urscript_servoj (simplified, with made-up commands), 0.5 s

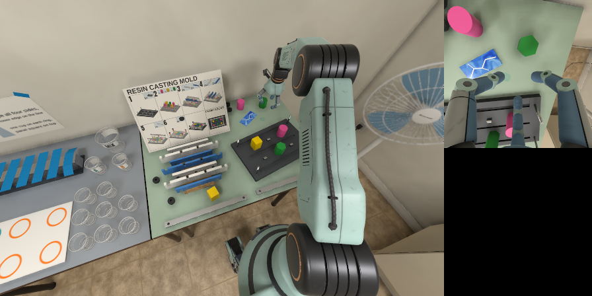R joints 24 50 65 5 50 88, 606 -271 901, 14 -5 -99, -41 -91 -1, 53, tips 0 -34 146, 30 17 146, -30 17 147. Torso joints 278. Base. Camera 38 187 1515, 51 -18 -84, -33 -94 0
servoj([0.4143, 0.8669, 1.1318, 0.0830, 0.8696, 1.5358])
rq_move(160)
set_thumb([0.000, -0.034, 0.146])
set_index([0.030, 0.017, 0.146])
set_middle([-0.030, 0.017, 0.147])
set_torso([0.278])
set_base([0.000, 0.000, 0.0000])

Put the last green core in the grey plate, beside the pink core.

servoj([0.3969, 1.0867, 0.7494, 0.0684, 0.9792, 1.3279])
set_thumb([0.000, -0.035, 0.146])
